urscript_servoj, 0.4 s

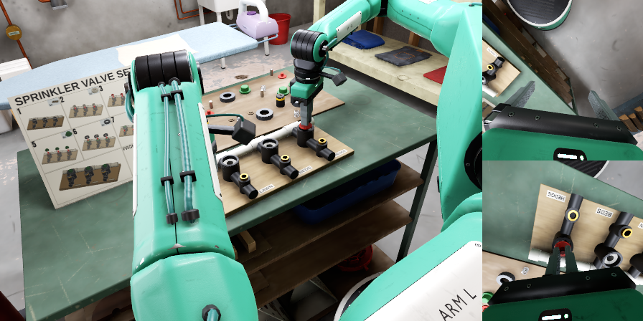R joints 95 57 -98 128 -91 85 -99, 446 -234 99, 1 0 -100, 17 98 0, 11. L joints 103 59 -86 115 103 -101 58, 500 286 240, 0 0 -100, 0 100 0, 110. Torso joints 515. Base. Camera 255 620 629, 34 -72 -61, -93 -37 -8
servoj([1.6552, 1.0031, -1.7162, 2.2418, -1.5894, 1.4782, -1.7311]) # right
rq_move(230) # right
servoj([1.7998, 1.0291, -1.5011, 2.0133, 1.7938, -1.7577, 1.0100]) # left
rq_move(0) # left
set_torso([0.515])
set_base([0.000, 0.000, 0.0000])

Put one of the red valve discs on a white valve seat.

servoj([1.6360, 1.0023, -1.7254, 2.2425, -1.6149, 1.4645, -1.7277]) # right
rq_move(239) # right
